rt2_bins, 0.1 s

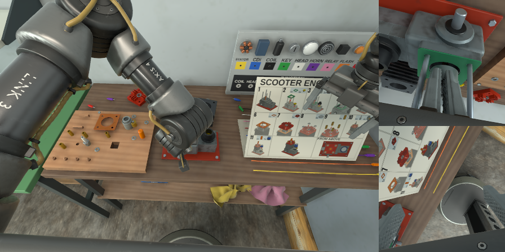R 429 -341 266, 0 0 -100, -76 -65 0, 110. L 474 49 95, 57 1 -82, -1 100 0, 5. Base. Camera 125 3 607, 61 3 -79, 5 -100 0

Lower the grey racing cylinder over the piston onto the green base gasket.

0 128 128 128 128 128 128 0 125 128 128 127 129 129 238 128 128 128
